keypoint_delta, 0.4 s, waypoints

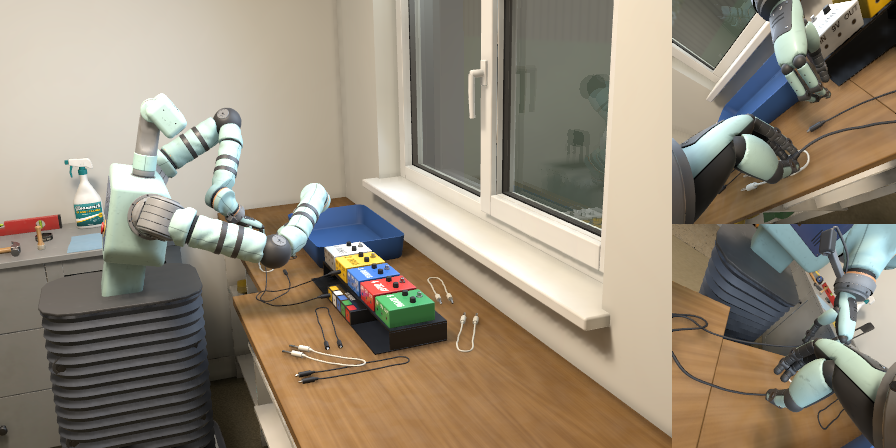R -186 717 2107, 0 100 1, -94 0 33, 20, tips 13 23 104, 20 56 105, 5 55 106. L -290 712 2167, 0 100 0, -85 0 -53, 5, tips 13 -30 104, 21 -46 105, 5 -48 105. Base. Camera 804, -2 29 96, 100 5 0

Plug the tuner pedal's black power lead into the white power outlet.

R467516503497499508502499490t500501500i500500500m500500500 L500500500504500503496500498t502481492i497508496m499509495 B500500500
